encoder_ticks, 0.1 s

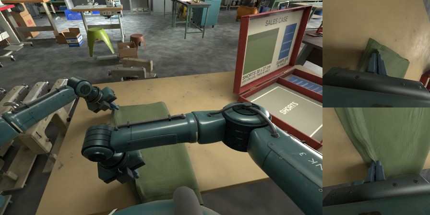R joints 76 -15 -98 89 73 -98 75, 297 123 36, 12 -20 -97, 49 -84 23, 2. L joints 50 52 -53 85 69 -60 58, 588 297 37, 45 -26 -85, 44 -77 47, 3. Torso joints 345. Base. Head 8 42. Camera 112 12 499, 74 10 -67, 14 -99 0
2917,1874,930,3061,2882,930,2906,2,2613,2634,1447,3013,2832,1368,2709,3,345,0,0,2048,2139,2525

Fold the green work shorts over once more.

2918,1870,930,3057,2885,925,2906,20,2609,2637,1448,3018,2828,1374,2711,20,345,0,0,2048,2139,2525
